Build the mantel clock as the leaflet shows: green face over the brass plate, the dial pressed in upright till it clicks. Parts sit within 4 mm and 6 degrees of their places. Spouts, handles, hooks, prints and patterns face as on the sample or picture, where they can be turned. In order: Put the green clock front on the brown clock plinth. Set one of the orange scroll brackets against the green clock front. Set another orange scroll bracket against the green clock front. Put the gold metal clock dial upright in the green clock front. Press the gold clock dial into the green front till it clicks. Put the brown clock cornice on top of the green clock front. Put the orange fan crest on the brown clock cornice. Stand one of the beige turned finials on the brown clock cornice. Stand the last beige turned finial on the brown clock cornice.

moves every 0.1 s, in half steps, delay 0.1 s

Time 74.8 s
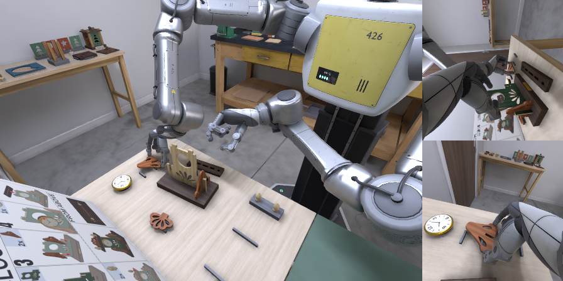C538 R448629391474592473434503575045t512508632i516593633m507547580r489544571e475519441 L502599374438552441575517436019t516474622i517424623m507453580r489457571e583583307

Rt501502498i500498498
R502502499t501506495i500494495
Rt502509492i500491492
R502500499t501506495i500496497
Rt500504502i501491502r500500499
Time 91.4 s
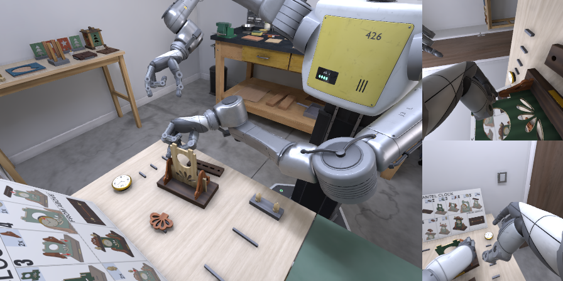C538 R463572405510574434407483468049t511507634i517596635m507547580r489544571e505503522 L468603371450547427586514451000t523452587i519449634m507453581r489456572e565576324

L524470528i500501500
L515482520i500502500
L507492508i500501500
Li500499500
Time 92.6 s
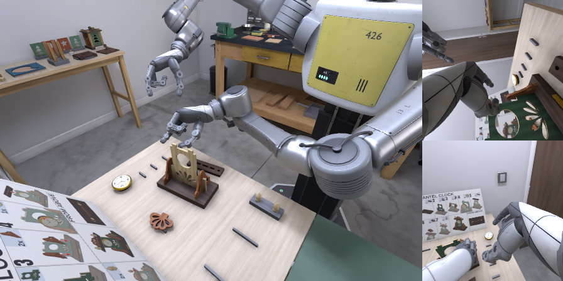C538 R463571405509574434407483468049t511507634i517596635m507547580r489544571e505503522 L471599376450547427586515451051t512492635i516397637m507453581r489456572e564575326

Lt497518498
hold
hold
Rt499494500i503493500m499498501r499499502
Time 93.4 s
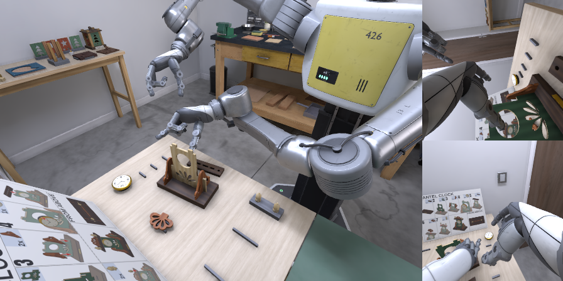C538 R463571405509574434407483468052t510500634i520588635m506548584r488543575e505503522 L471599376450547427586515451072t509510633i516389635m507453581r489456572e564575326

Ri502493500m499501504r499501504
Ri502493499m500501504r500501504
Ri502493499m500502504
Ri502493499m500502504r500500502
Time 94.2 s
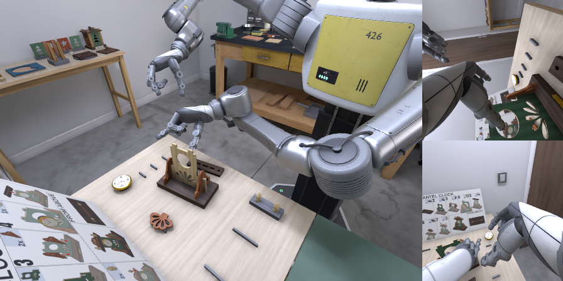C538 R463571405509574434407483468048t510497634i525571633m505552594r487543582e505503522 L471599376450547427586515451072t509510633i516389635m507453581r489456572e564575326

R499494496503504501500i499484495m500508510 L502498499t501492501i500505501
R492490490504508501500i498486495m500508510r500499505 L501498497t502490501i500508501
R482482479508516499500i498488495m500510509r501499505 L504496499t502489500i500510500
R473476471513524500500i498488495m501508508r501499505 L508490497502500499500t502490499i500510499
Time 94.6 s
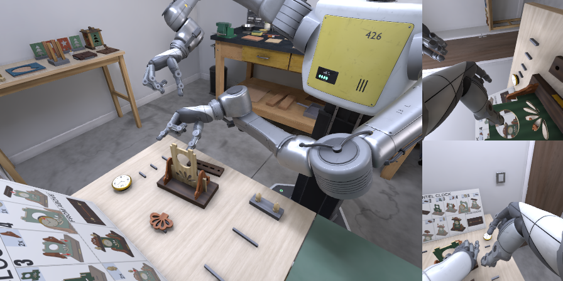C538 R461570404506576435405484473043t510497634i523552627m505562607r488541589e503501519 L471599376450547427586514451057t510499634i516399636m507453581r489456572e564575326

R467470465515530499500m501506507r500499505 L515476495509498495500t502490496i500509497
R462470462516534499500i499495498m500503506r500499505 L521460488514498493500t501494497i500508495
R461474461516538499500m500502505r500500505 L530444483524498490500t501496496e509484470
R461480461516538499500m500503505r500500505 L533432480530498488500t500497500i500503500e510480463
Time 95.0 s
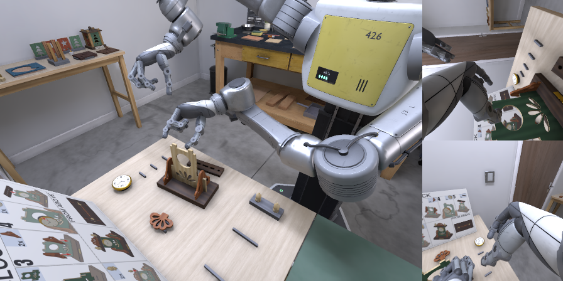C538 R452565397493583444401488494042t510498634i522543623m506568616r488540596e495495506 L475593374454557432587515453041t512489631i516410631m507453581r489456572e566574322

R463484460516538499500m500503505r500500505 L532430476534498488500t501489498i501510500m500500497r500500497e514482461
R463490460516538497500m500503505r500500505 L529434473536500488500t500499500i500502500m500500499r500500499
R464498462516538497500m500503505r500500505 L522446471538502487500t500494499i500506498m500500498r500500499
R464506462515536495500m500503505r500501505e473478386 L515456469536506488500t500491498i501509497m500500497r500500497
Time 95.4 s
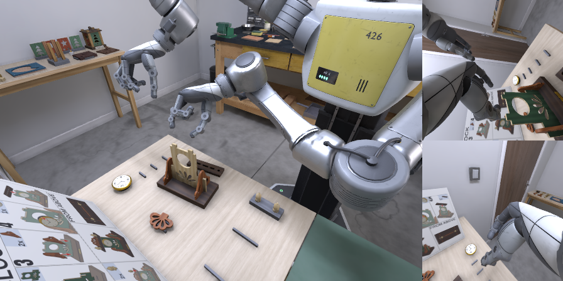C538 R443564389482589457402490519044t510498634i522543623m506572623r488540603e488489485 L480580369460576449588518457033t513484630i517415631m507453579r489456570e569571314

R464514464515536495500m500503505r500501505 L510470469537508489500t500487498i501513498
R466520463514538493500m500503504r500501505 L506480468537510489500t500492499i501507499m500500497r500500497
R468530462514538493500m500504504r500501505 L504494469535514490500t498512500i499487501m500500504r500500504
R468538462514536493500m500504504r501501505 L502504468533516493500
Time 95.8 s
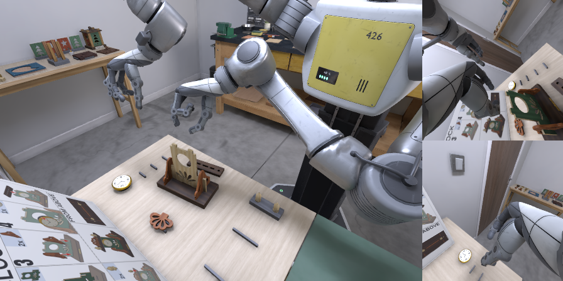C538 R435568382478593472410492543046t510498634i522543623m506576629r488542609e484488463 L481577364463589473587522456021t515475629i517423630m507453576r489456568e576572306

R471550466514536491500m500504504r501502505 L502516468533518493500
R475560464511536490500m500504504r500502505 L503524467532522493500r500500501
R477572465511536490500m501505504r500502505 L505530471527522493500
R477582465513534487500r499502505 L506530475523520494500t500501500
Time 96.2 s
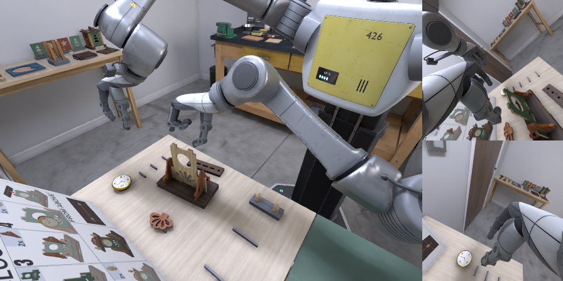C538 R429581375480597486424493564049t510498634i522543623m506582634r489544616e481497441 L482582359467594499581528449039t513487628i517411630m507453580r489456571e585576300

R480592467513532487500m500502501r500503505 L505522483516514497500
R483602468511530488500r500502504 L505516490510510499500
R486606473509528489500
R490604476509526489500 L504500499
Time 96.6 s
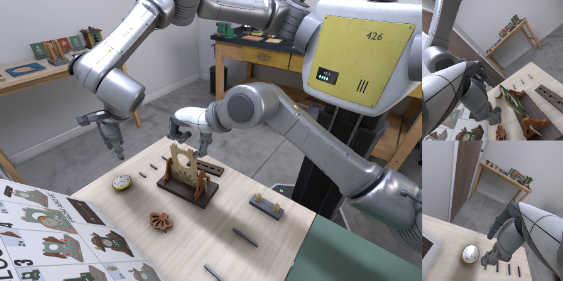C538 R425602369488599498439494579050t510498634i522543623m506584635r489547622e481517421 L482586356468594509578531445039t513488628i517411630m507453580r489456571e589577297

R493594481507520489500
R495578485506514492500
R497552492
R499530498500502500500
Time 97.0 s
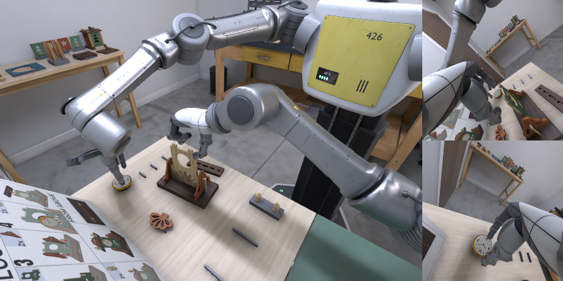C538 R424620366496600504448494585050t510498634i522543623m506584635r489547622e487537408 L482586356468594509578531445039t513488628i517411630m507453580r489456571e589577297

R501508504
hold
R503496501
hold
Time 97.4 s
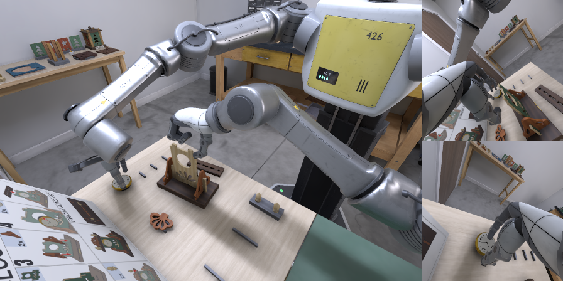C538 R424621366495600504448495586050t510498634i522543623m506584635r489547622e487539407 L482586356468594509578531445039t513488628i517411630m507453580r489456571e589577297

R503498501
hold
hold
R504496505
L503498503
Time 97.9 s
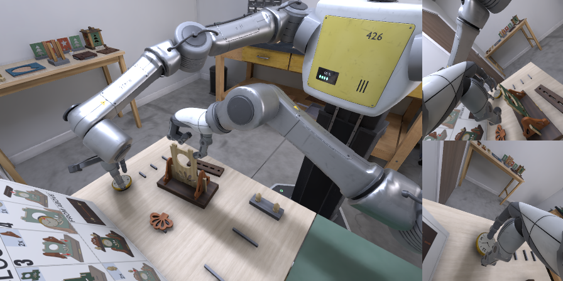C538 R423621366495600503448495585050t510497634i522543623m506584635r489547622e487539408 L482586356468594509578531445039t513488628i517411630m507453580r489456571e589577297

hold
R503496503
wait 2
R503500503
R503506503500498500500
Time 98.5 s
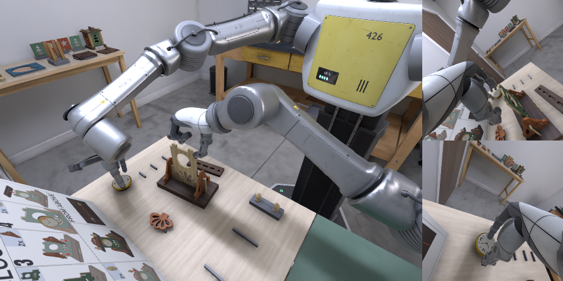C538 R423621366495600503448495585050t510497634i522543623m506584635r489547622e487539408 L482586357468594509578531445039t513488628i517411630m507453580r489456571e589577297

R503512501500494500500
R503516501500492500500
R503518503
R503518503500496500500
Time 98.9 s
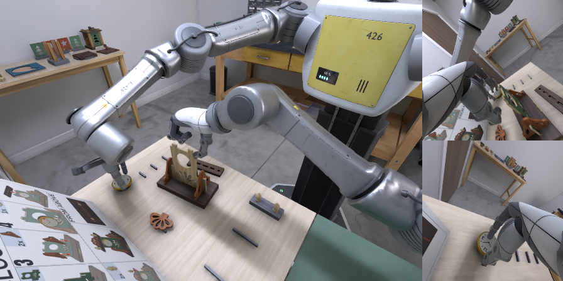C538 R423625366495600503445495583050t510497634i522543623m506584635r489547622e487540408 L482586357468594509578531445039t513488628i517411630m507453580r489456571e589577297

R503516501
R503512501
R505508502
R505502502
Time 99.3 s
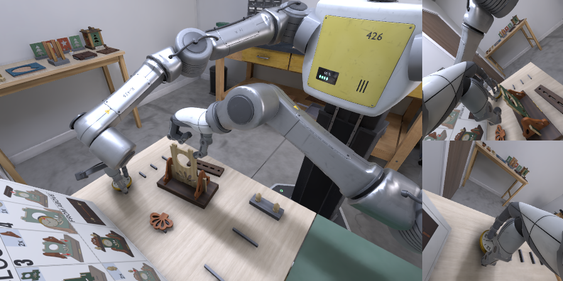C538 R423628366496600504444495583050t510497634i522543623m506584635r489547622e487543407 L482586357469594509578531445039t513488628i517411630m507453580r489456571e589577297

hold
Ri500501500
hold
hold
hold
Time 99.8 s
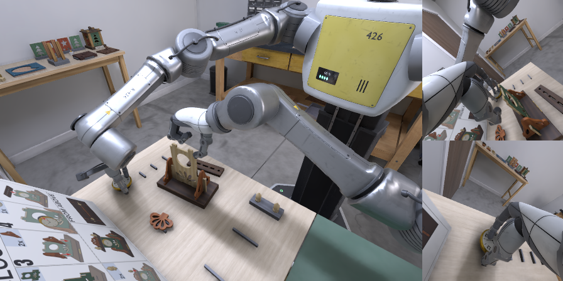C538 R423628366496600503444495583050t510497634i522543623m506584635r489547622e487543407 L482586357468594509578531445039t513488628i517411630m507453580r489456571e589577297

Rt502511501m501496501
hold
Rm501496501
Rt501505500m501496501
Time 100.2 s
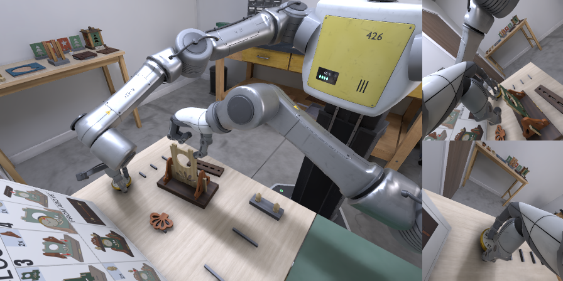C538 R423628366496600503444495583040t511507635i522543623m507581636r489547622e487543407 L482586357468594509578531445039t513488628i517411630m507453580r489456571e589577297

hold
Rt501504500m501496501
Rm500496501
hold
Rm499496501
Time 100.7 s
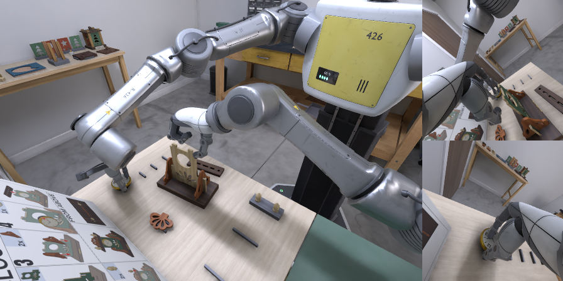C538 R423628366495600503444495583038t511507634i522543623m508580639r489547622e487543407 L482586357468594509578531445039t513488628i517411630m507453580r489456571e589577297

Rt500503501
hold
hold
Rt502511499
hold
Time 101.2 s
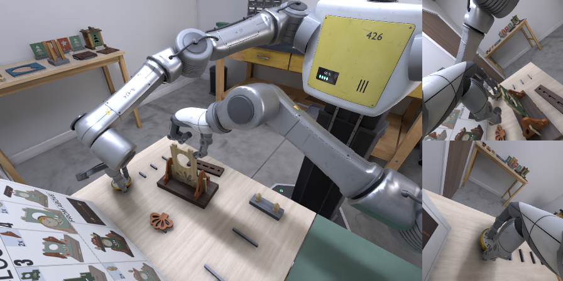C538 R423628366496600503444495583039t511507635i522543623m508580640r489547622e487543407 L482586357468594509578531445039t513488628i517411630m507453580r489456571e589577297

hold
Rt501507500i500499500m500493499
hold
hold
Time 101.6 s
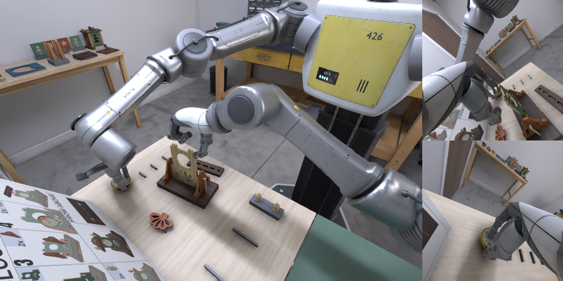C538 R423628366495600503444495583037t512510634i522543623m508582640r489547622e487543407 L482586357468594509578531445039t513488628i517411630m507453580r489456571e589577297

hold
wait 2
R503496503i500501500 L499502498504500499500
R503490503 L494506496508500497500
R505478507496502501500 L490512491515500495500
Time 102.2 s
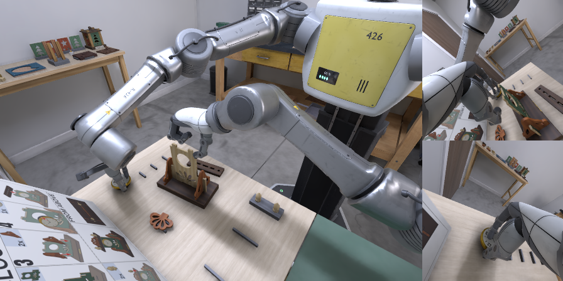C538 R423628366495600504444495583037t512510634i522543623m508582640r489547622e487543408 L482586356469595511578531446039t513488628i517411630m507453580r489456571e589577297

R505466513492502503500 L488518489521498493500
R505448526484504501500 L487526487528498490500
R507434533475506502500 L488530489533500491500
R511424543469508502500 L493534492533502493500
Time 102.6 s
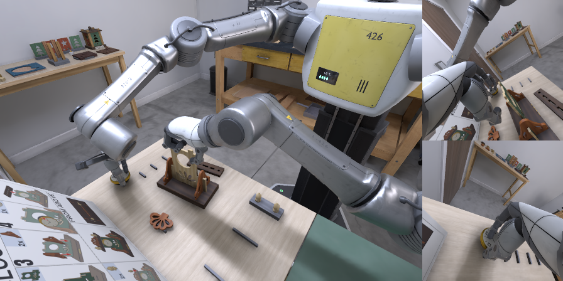C538 R423620369494600496446500584037t512510634i522543623m508582640r489547622e481530420 L479591354475593526580535452039t513488628i517411630m507453580r489456571e590580298

R513420544463508504500 L496536495533504493500
R516420545463510502500e481426610 L500538500533508493500
R519422542463510502500 L498536505534510495500
R521426537463510502500 L496532508530510496500
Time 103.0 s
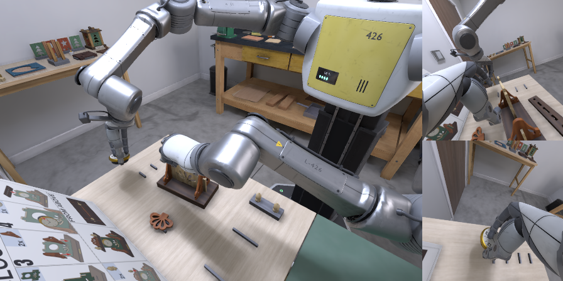C538 R426605377490595471451520585037t512510634i522544623m508582640r489547622e476513444 L478599355481585549580542458039t513488628i517411630m507453580r489456571e591585301

R524430534462508500500 L494526508524510496500
R528434531462508500500 L496518508516508499500
R531438527462510500500 L498510505510506499500
R536442524462510500500
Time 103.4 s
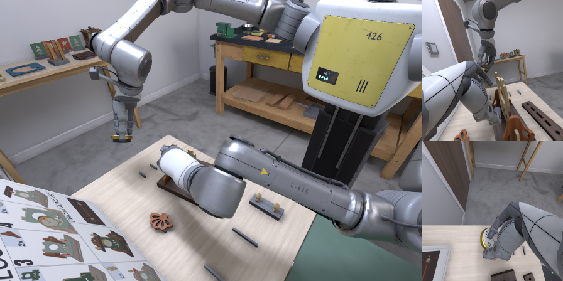C538 R430591383485584447455542579037t512510634i522544623m508582640r489547622e477505466 L477604357487577563579547460039t513488628i517411630m507453580r489456571e588588306

R539446520462508500500
R541452515462508500500
R546456511461508499500
R551464506461508499500
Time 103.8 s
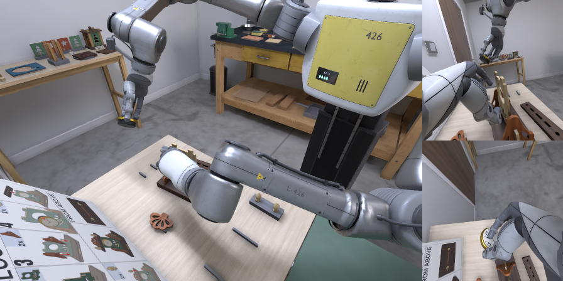C538 R438580386481567428460562568037t512510634i522544623m508582640r489547622e482503484 L477604357488576564579547460039t513488628i517411630m507453580r489456571e588588306

R554470503461508499500
R559476499463510498500
R564480495463510498500
R569488487463510496500
